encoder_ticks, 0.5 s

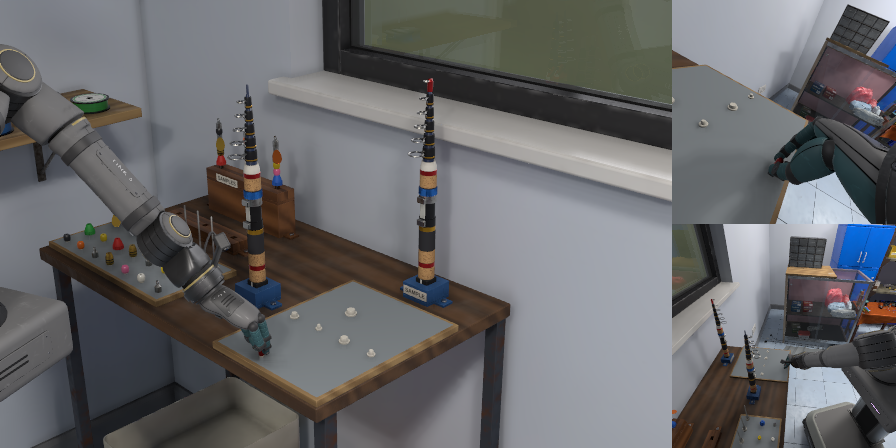R joints -25 66 -46 117 -11 3 133, 406 -245 30, 36 -13 -93, -36 -93 0, 0, tips 13 31 105, 14 48 106, 5 37 57. Torso joints 564. Base. Camera -677 -905 748, 83 41 -38, 43 -90 -2
1762,2804,1520,3379,1923,2082,3557,0,13,31,105,14,48,106,5,37,57,564,0,0,2048

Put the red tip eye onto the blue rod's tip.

1744,2677,1475,3409,1891,2148,3497,0,13,36,103,14,43,104,5,37,57,564,0,0,2048
